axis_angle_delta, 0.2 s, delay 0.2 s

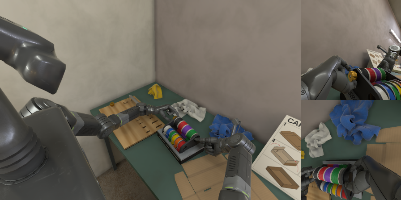R 563 26 96, -35 88 -32, 55 -8 -83, 16, tips 14 23 125, 15 65 125, 7 44 63, -10 41 57, -22 41 51. L 585 218 98, 17 -90 -40, -79 12 -60, 15, tips 15 -26 124, 15 -67 125, 7 -44 63, -10 -41 56, -22 -41 51. Base. Camera 71 -235 741, 48 64 -60, 79 -61 -3

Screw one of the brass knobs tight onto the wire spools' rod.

right position: 0.0 0.0 -0.1; rotation: 0.12 0.99 0.01 8.9; gripper: 0.1; thumb: 0.3 2.0 -0.5; index: 0.2 -1.3 -0.4; middle: 0.0 0.0 0.0; ring: 0.0 0.2 -0.1; little: 0.0 0.1 -0.1
left position: -0.1 0.0 0.0; rotation: -0.15 -0.99 0.00 8.0; gripper: 0.0; thumb: 0.2 -1.7 -0.5; index: 0.3 1.9 -0.6; middle: 0.0 0.0 0.0; ring: 0.0 -0.2 -0.1; little: 0.1 0.0 0.0
base: 0.0 0.0 0.0
